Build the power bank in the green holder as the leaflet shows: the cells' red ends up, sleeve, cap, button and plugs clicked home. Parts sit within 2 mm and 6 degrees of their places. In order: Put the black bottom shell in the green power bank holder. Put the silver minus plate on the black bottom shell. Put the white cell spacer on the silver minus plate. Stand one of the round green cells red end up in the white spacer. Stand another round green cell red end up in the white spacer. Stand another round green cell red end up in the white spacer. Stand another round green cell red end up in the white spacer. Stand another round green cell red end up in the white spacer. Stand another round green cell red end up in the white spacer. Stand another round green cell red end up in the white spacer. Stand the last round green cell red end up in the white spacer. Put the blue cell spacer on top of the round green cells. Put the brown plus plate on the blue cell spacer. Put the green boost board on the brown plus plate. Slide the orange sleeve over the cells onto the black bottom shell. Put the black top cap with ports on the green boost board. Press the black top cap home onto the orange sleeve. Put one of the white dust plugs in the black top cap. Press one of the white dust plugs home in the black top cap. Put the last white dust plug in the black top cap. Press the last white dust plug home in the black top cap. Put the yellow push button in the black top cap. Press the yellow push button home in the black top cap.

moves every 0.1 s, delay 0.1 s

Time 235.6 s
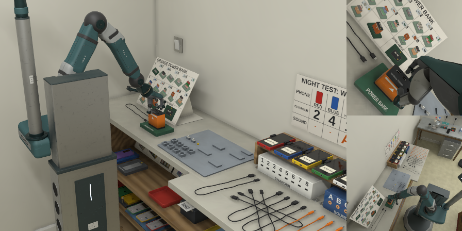C523 R478716791509600498575495566030t516516607i516579608m506544572e415592740

hold
hold
Rt502511499i501488500
Rt500505499i500495499
Rt500502500i500497500
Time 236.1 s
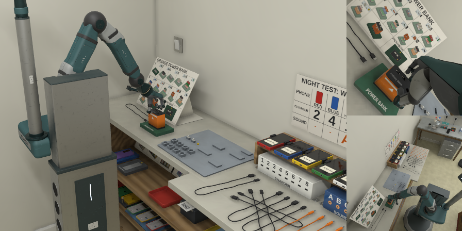C523 R478716791509600498575495566027t516518607i517576608m506544574e415592740

Rt500501500i500495500
Rt501501500i501495500
Rt501502500i501495500
Rt501504500
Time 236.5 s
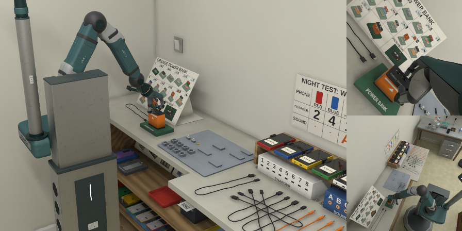C523 R478716791509600498575495566019t516522606i517568608m506544574e415592740

hold
Rt501504500
Rt500505498i501493497m500500499
Rt500501500i499500500m500500501
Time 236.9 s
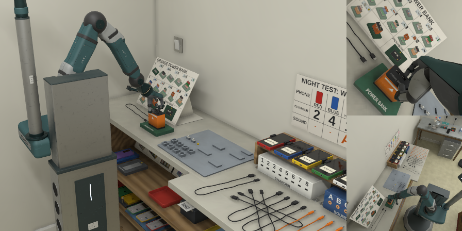C523 R478716791509600498575495566014t517526606i518567608m506544574e415592740

Rt500503499i500496499m500500499
Rt500498501i499503502m500500501
hold
Rt500498501
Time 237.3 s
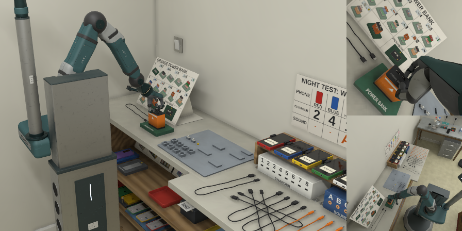C523 R478716791509600498575495566010t517529606i518564607m506543574e415592740

hold
hold
R500502501
R500505501
R500506500
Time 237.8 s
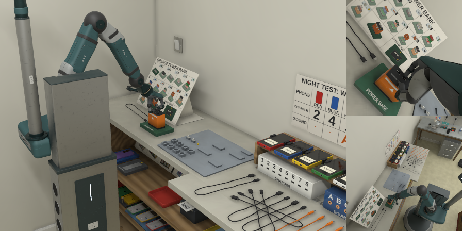C523 R478716791509600498575495566013t517527607i517566608m506543574e415592740

R500507500
R500509500
R500511500
R500512500
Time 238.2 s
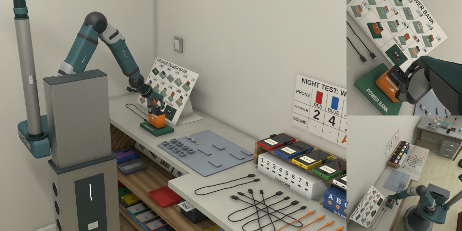C523 R478717791509600499575494566012t517528605i517566607m506543574e416593741

R500514500i500500501
hold
Ri500500501
hold
Rt500501502i500498500m500500499
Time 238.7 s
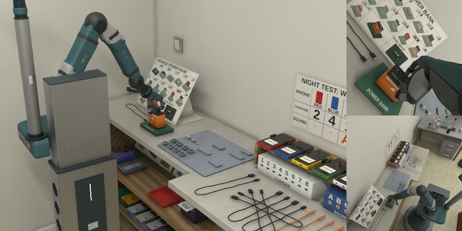C523 R478717791509600499575494566012t517528604i517567607m506543574e416593741

R501512500t501503501i501496499m500500497
R501507500
R502500500m500500497
R502493500t501503501i500498500m500500497
R501487500m500500497
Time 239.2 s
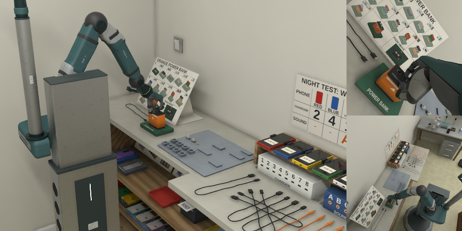C523 R478717791508600498575495566008t517530605i518563606m506543571e416593741

R500483499t500502500i500498501m500500497
R500484499t500502500i500498500m500500497
R500490500t500499501i499501501m500500506
Rt501501500i500499500m500500505
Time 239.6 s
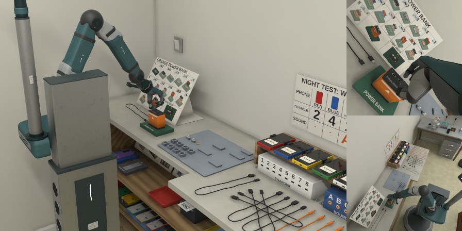C523 R478711791509600498575495566004t517533605i518561606m506544567e412590738

Rt500499501i500501501m500500506
Rt500499501i500500501
hold
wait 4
B498500500
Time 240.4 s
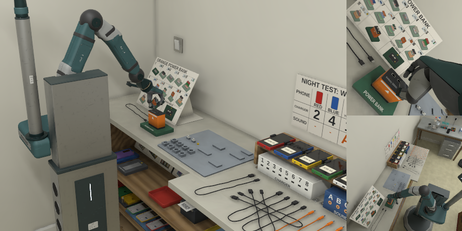C523 R478710791509600498575495566006t518532606i518562608m506543574e411590737

B494500500
B492500500
hold
hold
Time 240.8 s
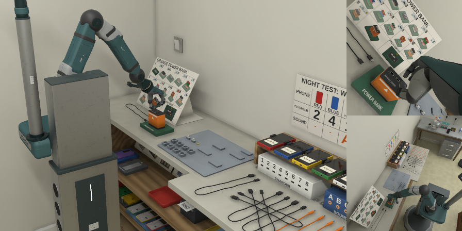C523 R479710789509600498575495566006t518532606i518562608m506543574e412590736

hold
hold
hold
hold
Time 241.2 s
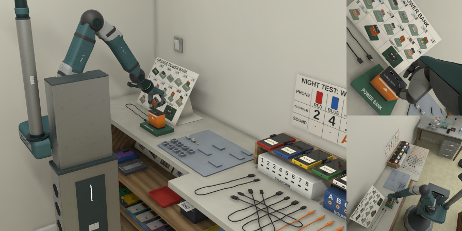C523 R479710789509600498575495566006t518532606i518562608m506543574e413590736

hold
hold
R502500499
R510502492498501500500
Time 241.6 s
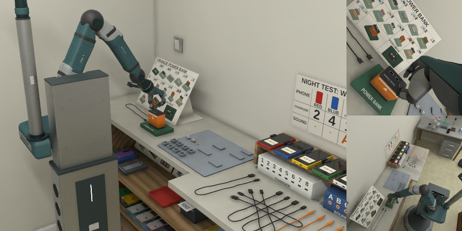C523 R479710789509600498575495566006t518532606i518562608m506543574e413590735

R520504485497502500500
R530506477495503500500
R537508472494503500500
R540508470494503500500
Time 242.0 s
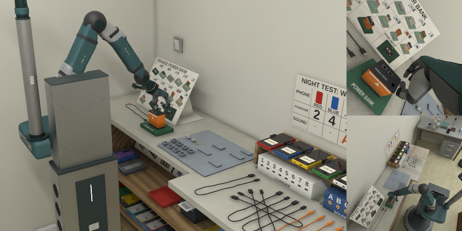C523 R487712783508599494576498564006t518532606i518562608m506543574e417591735

R540508469494503500500
R540508468494502500500
R540508468493501501500
R540508468494501501500
